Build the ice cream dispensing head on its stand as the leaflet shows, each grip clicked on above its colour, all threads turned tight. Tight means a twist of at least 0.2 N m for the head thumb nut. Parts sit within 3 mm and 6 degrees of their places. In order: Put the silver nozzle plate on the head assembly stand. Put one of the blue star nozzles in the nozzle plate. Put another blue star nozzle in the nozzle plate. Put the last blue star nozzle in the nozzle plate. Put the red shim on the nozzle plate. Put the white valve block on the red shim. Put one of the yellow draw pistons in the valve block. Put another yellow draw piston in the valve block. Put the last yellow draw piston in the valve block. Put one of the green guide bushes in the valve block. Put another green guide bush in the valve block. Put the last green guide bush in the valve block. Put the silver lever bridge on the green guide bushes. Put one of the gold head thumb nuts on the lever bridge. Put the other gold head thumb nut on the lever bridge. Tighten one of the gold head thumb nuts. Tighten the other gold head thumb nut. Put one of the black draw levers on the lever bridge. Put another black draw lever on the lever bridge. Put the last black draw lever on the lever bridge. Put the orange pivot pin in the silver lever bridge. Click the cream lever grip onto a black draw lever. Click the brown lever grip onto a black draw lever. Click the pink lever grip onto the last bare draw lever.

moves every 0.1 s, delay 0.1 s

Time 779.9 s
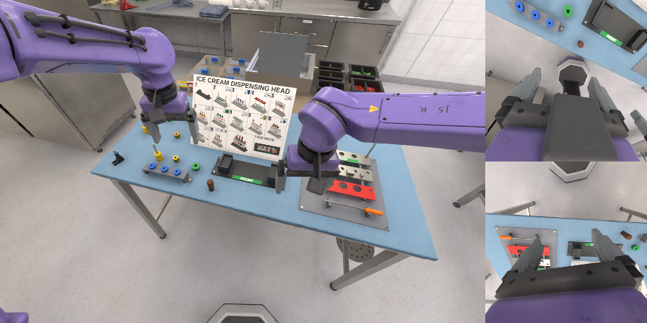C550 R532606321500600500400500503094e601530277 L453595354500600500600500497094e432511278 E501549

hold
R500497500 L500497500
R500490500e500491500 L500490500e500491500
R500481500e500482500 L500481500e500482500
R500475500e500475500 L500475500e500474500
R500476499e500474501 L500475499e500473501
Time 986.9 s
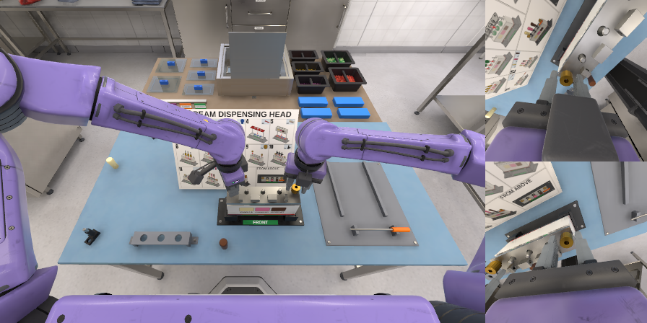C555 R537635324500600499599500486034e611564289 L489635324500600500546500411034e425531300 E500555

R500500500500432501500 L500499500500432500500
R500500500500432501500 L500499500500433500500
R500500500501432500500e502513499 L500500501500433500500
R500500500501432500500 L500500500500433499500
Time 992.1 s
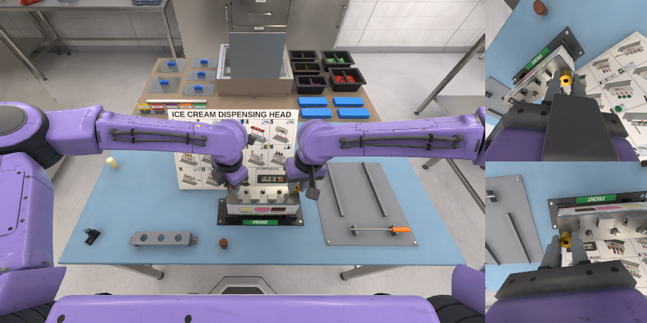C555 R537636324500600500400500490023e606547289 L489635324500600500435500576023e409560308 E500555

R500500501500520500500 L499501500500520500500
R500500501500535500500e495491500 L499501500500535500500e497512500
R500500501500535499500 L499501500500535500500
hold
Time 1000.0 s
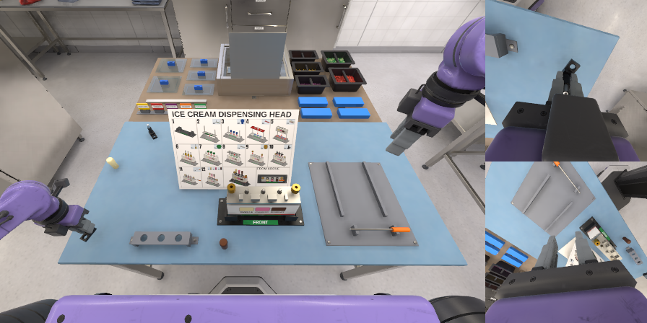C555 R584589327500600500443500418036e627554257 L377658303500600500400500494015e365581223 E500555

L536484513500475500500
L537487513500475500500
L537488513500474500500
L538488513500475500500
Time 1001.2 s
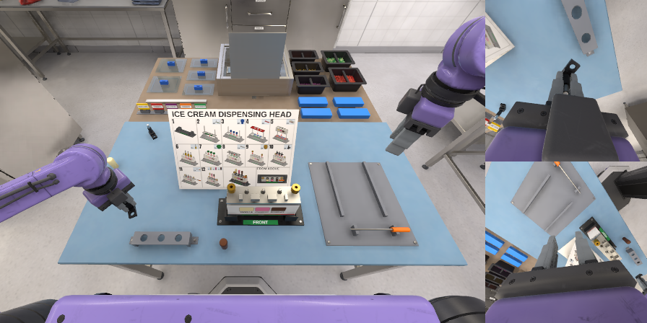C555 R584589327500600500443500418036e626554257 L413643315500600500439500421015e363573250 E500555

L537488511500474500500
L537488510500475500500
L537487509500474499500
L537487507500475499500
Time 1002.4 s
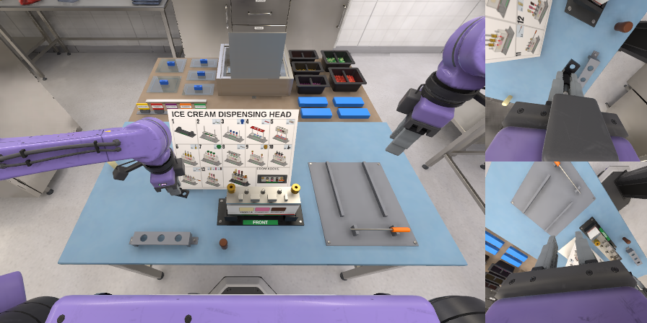C555 R584589327500600500443500418036e626554257 L451631321499600500522501403015e378558284 E500555

L538487498500474500500e527480523
L538488497500475500500e529481522
L538488498500475500500
L537488497500475499500
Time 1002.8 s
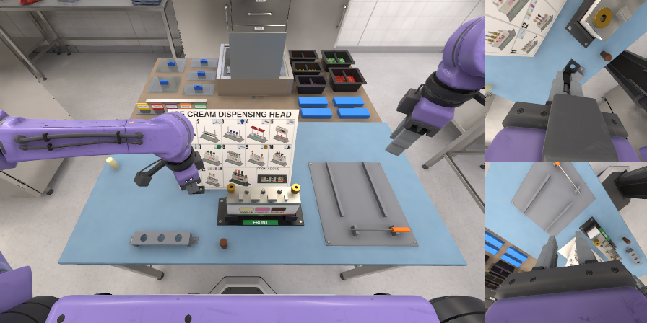C555 R584589327500600500443500418036e626554257 L463626320499600500550501414015e387551292 E500555

L537487497500475499500
L537487497500475499500e533480513
L537487498500475500500e535481512
L537488498500475500500e535482510
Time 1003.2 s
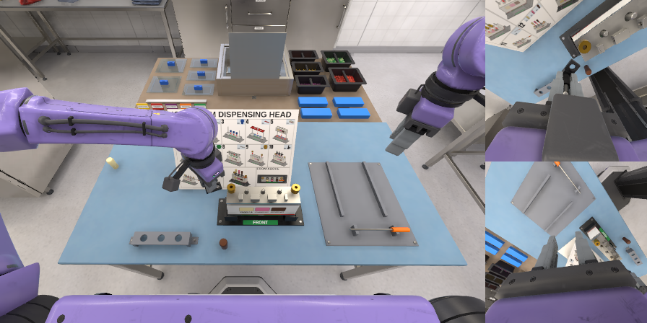C555 R584589327500600500443500418036e626554257 L476622319500600500573500432015e398544297 E500555

L537488498500475500500e536481508
L538487498500474499500e536481506
L538487497500474499500e536482504
L537487497501475499500e537483502
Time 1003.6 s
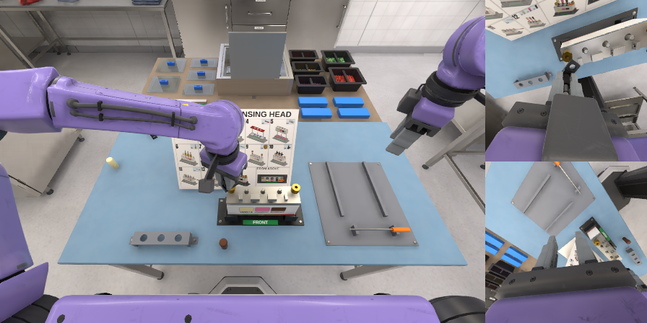C555 R584589327500600500443500418036e626554257 L488618319499600500590501456015e411538300 E500555

L537488497500475500500e537484500
L537488498500475500500e538484498
L537488498500475500500e538485497
L537487498501475499500e537486495
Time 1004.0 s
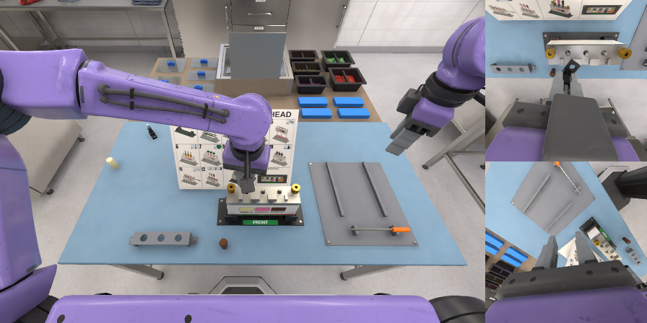C555 R584589327500600500443500418036e626554257 L501614318499600500599501484015e424532300 E500555

L537487497501475499500e537488493
L537489497500475499500e537490492
L537496497500475500500e539494493
L536508498500476500500
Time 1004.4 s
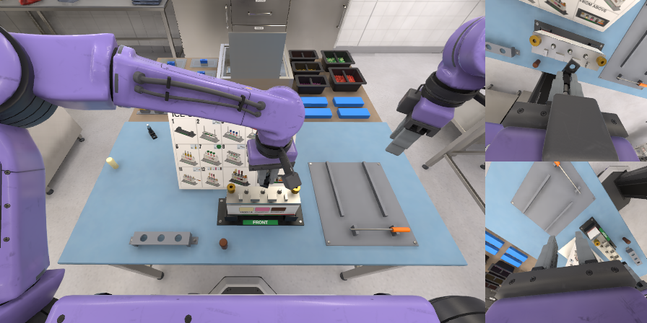C555 R584589327500600500443500418036e626554257 L513610317500600500599500513015e436528298 E500555

L530529498500480500500
L523546499500485499500e532516506
R500500500 L513550499500491499500e523519509
L506543500e514518509
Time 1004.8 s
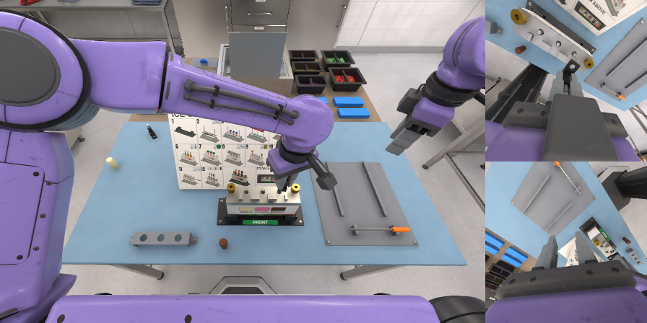C555 R584589327500600500443500418036e626554257 L524617316499600500593501537015e449529298 E500555

L501526500
L499513500
L499503499501500500500
hold
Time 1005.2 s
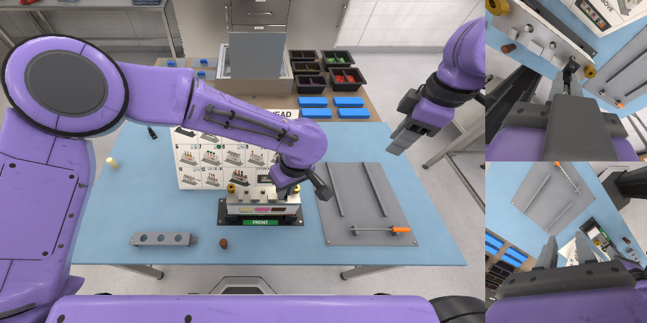C555 R584589327500600500443500418036e626554257 L525628316500600499591500541015e453534300 E500555

hold
L500500500
L500502501
L499504503
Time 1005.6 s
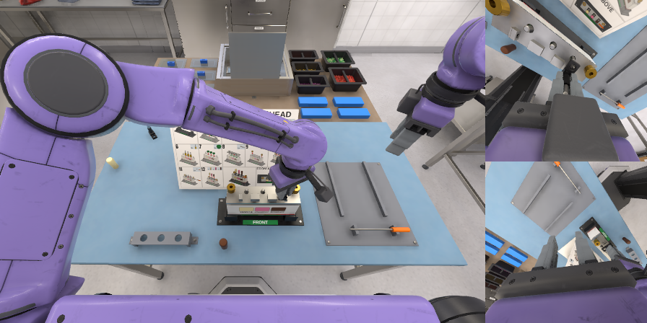C555 R584589327500600500443500418036e626554257 L525628316500600500591500541015e453533300 E500555

L499507504500501500500
L499508503
L499509502
L499511501
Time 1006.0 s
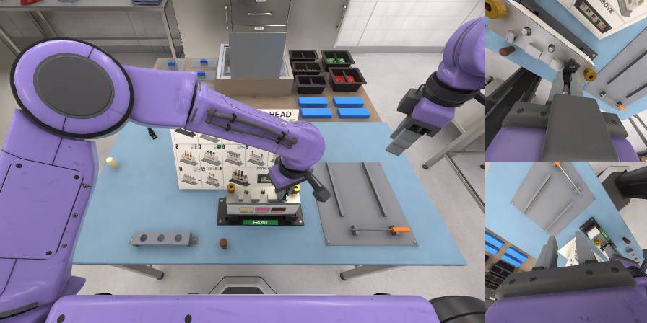C555 R584589327500600500443500418036e626554257 L525630317500600500592500540015e454535300 E500555

L499512500
L500511500
L500508500
hold
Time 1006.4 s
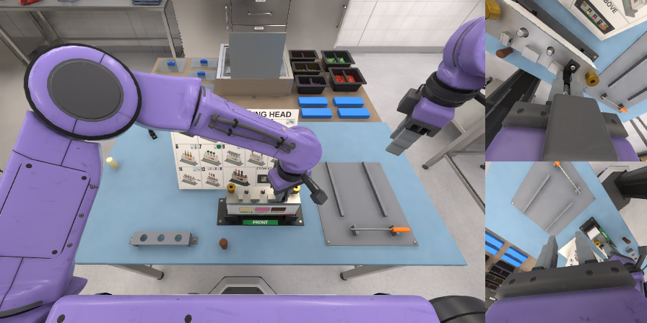C555 R584589327500600500443500418036e626554257 L525634317500600500592500540015e455536301 E500555

hold
hold
L500501500500500500512
hold
hold
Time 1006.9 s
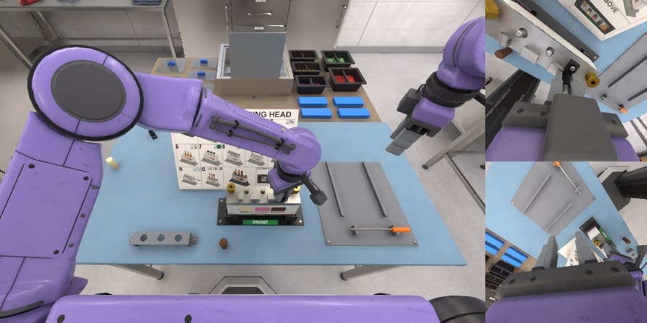C555 R584589327500600500443500418036e626554257 L525635317500600500592500540027e455537301 E500555

hold
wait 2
L500487500e494496500
L499472500e490490497
L498453501500501500500e485481493
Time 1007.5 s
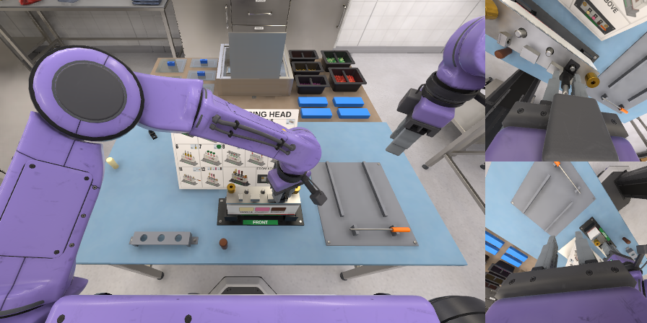C555 R584589327500600500443500418036e626554257 L525634317500600500592500540027e455537301 E500555

L495442502500503500511e482477490
L488446507500509500500e476481493
L480458512499516500500e470490498
L472475517499521500500e467499504
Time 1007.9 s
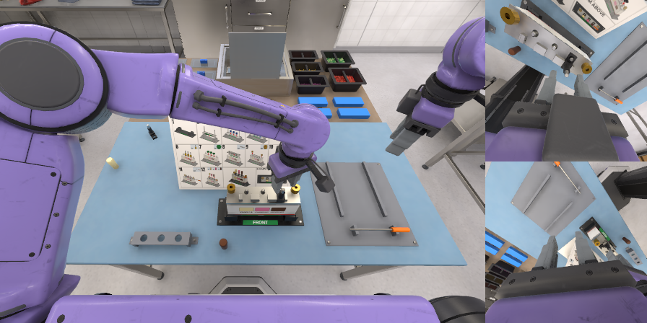C555 R584589327500600500443500418036e626554257 L524618318500600501593500537038e449530299 E500555

L469486520499524500500e467505507
L468493520500524500500e467508508
L468496520500525500500e468511508
L468496519500525501500e469512507
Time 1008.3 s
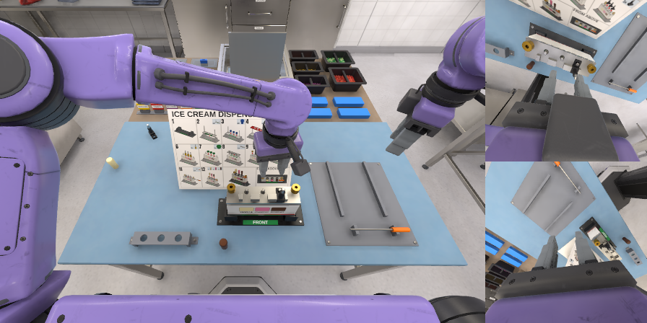C555 R584589327500600500443500418036e626554257 L514611324500600500599500512038e438530300 E500555

L468496520500525501500
L468496520500525501500
L468496521500524500500
L468496520500524500500
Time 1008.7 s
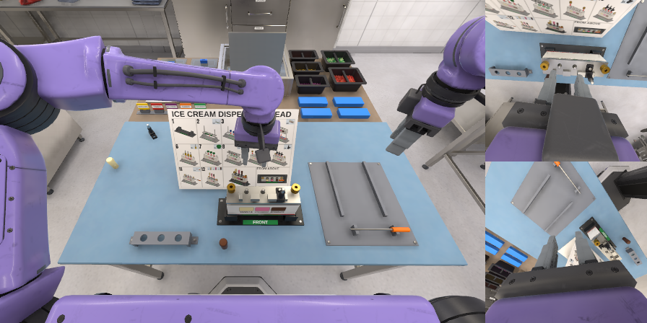C555 R584589327500600500443500418036e626554257 L504609331500600500599500483038e427534303 E500555

L468496520500524500500e472514502
L468496519500525500500e473516502
L468496520500525500500e474516501
L468496520500525500500e476514499
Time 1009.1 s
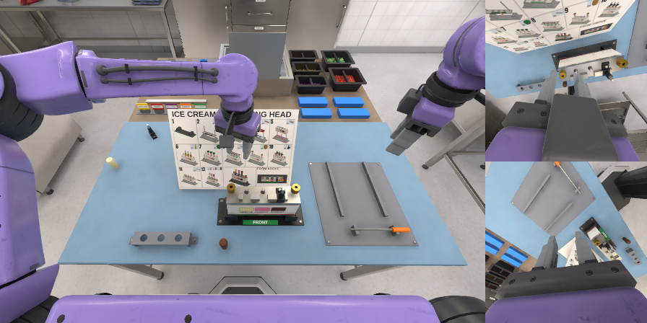C555 R584589327500600500443500418036e626554257 L493608338501600500590499456038e418539303 E500555

L468496520501524501500e478513498
L468496520501524501500
L468496519500525500500
L468496520500525500500
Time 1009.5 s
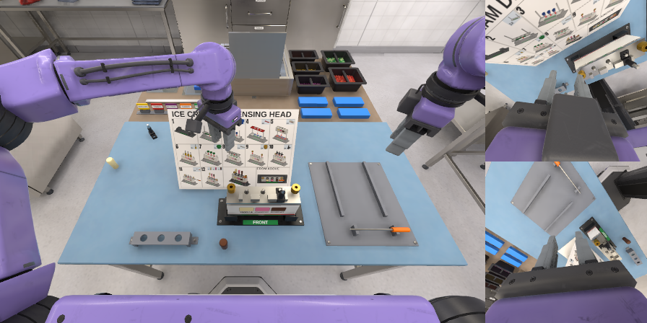C555 R584589327500600500443500418036e626554257 L483607344500600500574500433038e410543303 E500555

L468496520500525500500
L468496520500524500500
L468496520500524501500e486514498
L469496519500525501500
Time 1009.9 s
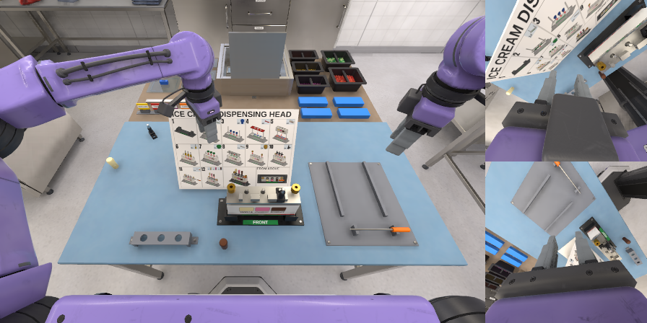C555 R584589327500600500443500418036e626554257 L472605351501600500551499414038e404547302 E500555

L469496520500525500500
L468496520500525500500
L468496520500524500500
L469496519501524500500
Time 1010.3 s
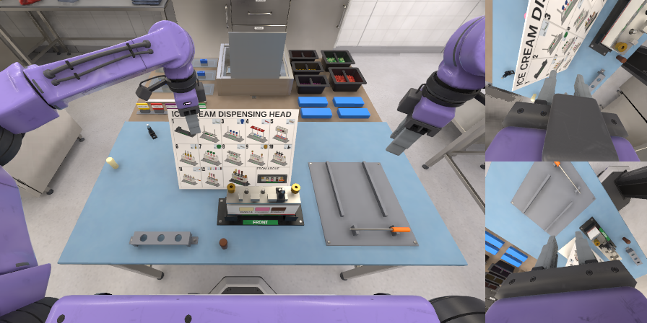C555 R584589327500600500443500418036e626554257 L462604358500600499525499403038e400552301 E500555

L471496518501522500500e493512500
L476497515500519500500
L482498511500514501500
L489499506
